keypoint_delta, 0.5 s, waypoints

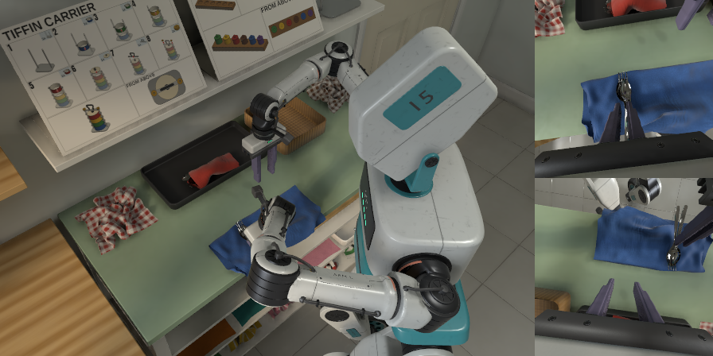R -5 1050 978, 0 100 0, -76 0 -65, 45. L -33 1126 783, -27 91 31, 76 0 65, 13. Base. Camera 1942, 0 74 67, 100 0 0

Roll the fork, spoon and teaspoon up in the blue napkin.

L502488498 B500500500
